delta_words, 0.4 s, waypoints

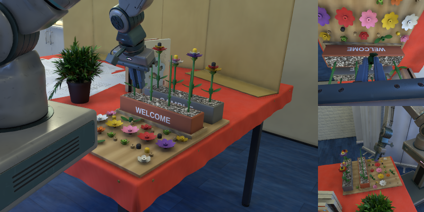R -50 272 935, 13 91 40, -89 -7 46, 11. Base. Camera 442, 1 34 94, 100 -4 0

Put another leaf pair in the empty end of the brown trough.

R right 123 up 63 away 15 tipaway 2 cw 28 tipright 6 close 2 B500500500
